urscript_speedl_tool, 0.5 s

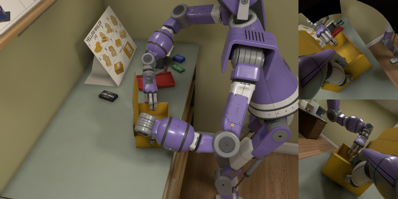R -24 1056 1305, 0 92 -39, 0 -39 -92, 5, tips 15 46 122, 24 66 124, 6 65 124, -10 43 56. L -29 1061 1078, -4 100 1, -10 1 -100, 3, tips 16 -47 123, 24 -66 124, 7 -65 124, -10 -43 55. Base. Camera 1921, -2 61 79, 100 4 0

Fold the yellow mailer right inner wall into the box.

speedl(in_tool([0.000, -0.004, 0.016, 0.54, 0.00, 0.00]), a=5) # right
rq_move(255) # right
set_thumb([0.000, 0.000, 0.000]) # right
set_index([0.000, 0.000, 0.000]) # right
set_middle([0.000, 0.000, 0.000]) # right
set_ring([0.000, 0.000, 0.000]) # right
speedl(in_tool([0.000, 0.000, 0.000, 0.00, 0.00, 0.00]), a=5) # left
rq_move(255) # left
set_thumb([0.000, 0.000, 0.000]) # left
set_index([0.000, 0.000, 0.000]) # left
set_middle([0.000, 0.000, 0.000]) # left
set_ring([0.000, 0.000, 0.000]) # left
set_base([0.000, 0.000, 0.000])
